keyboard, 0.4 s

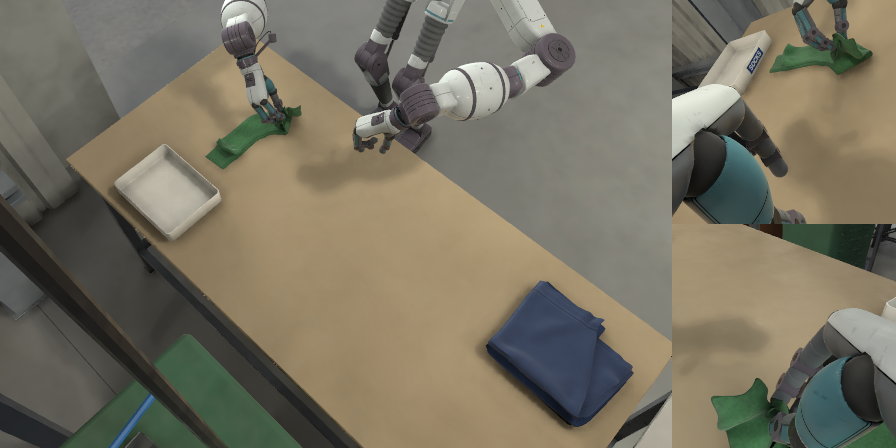R -211 1604 1285, 48 87 -7, -14 0 -99, 3, tips 22 48 152, 30 72 154, 6 72 153. L 68 1522 1088, 0 100 -1, 100 0 -6, 23, tips 21 -28 153, 22 -87 155, 9 -54 93. Base. Camera 1677, -2 88 48, 100 2 0

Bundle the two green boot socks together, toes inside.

R> a9 f6 w1 k1 l5 x3
